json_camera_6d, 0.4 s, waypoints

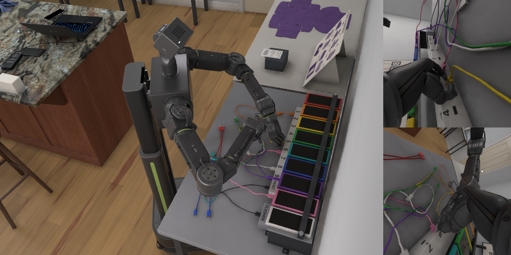R 301 43 1639, 44 61 65, -4 -71 70, 16, tips 14 19 91, 14 59 91, 5 37 62, -8 34 55, -18 33 50. L 425 74 1751, 68 62 38, 26 -70 67, 5, tips 19 -26 91, 15 -50 91, 5 -38 52, -8 -36 47, -18 -35 43. Base. Camera 1370, -11 -69 -71
{"right": {"position": [0.301, 0.043, 1.639], "rotation": [-0.895, 0.339, 0.289, -0.044, -0.713, 0.699], "gripper": 0.016, "thumb": [0.014, 0.019, 0.091], "index": [0.014, 0.059, 0.091], "middle": [0.005, 0.037, 0.062], "ring": [-0.008, 0.034, 0.055], "little": [-0.018, 0.033, 0.050]}, "left": {"position": [0.425, 0.074, 1.751], "rotation": [-0.682, 0.357, 0.638, 0.260, -0.697, 0.668], "gripper": 0.005, "thumb": [0.019, -0.026, 0.091], "index": [0.015, -0.050, 0.091], "middle": [0.005, -0.038, 0.052], "ring": [-0.008, -0.036, 0.047], "little": [-0.018, -0.035, 0.043]}, "base": [0.000, 0.000, 0.000]}

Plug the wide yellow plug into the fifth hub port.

{"right": {"position": [0.302, 0.044, 1.639], "rotation": [-0.896, 0.338, 0.288, -0.044, -0.713, 0.699], "gripper": 0.016, "thumb": [0.014, 0.019, 0.091], "index": [0.014, 0.059, 0.091], "middle": [0.005, 0.037, 0.061], "ring": [-0.008, 0.034, 0.055], "little": [-0.018, 0.033, 0.050]}, "left": {"position": [0.433, 0.080, 1.751], "rotation": [-0.715, 0.387, 0.582, 0.265, -0.620, 0.738], "gripper": 0.000, "thumb": [0.019, -0.053, 0.073], "index": [0.021, -0.027, 0.074], "middle": [0.005, -0.038, 0.053], "ring": [-0.008, -0.036, 0.047], "little": [-0.018, -0.035, 0.043]}, "base": [0.000, 0.000, 0.000]}
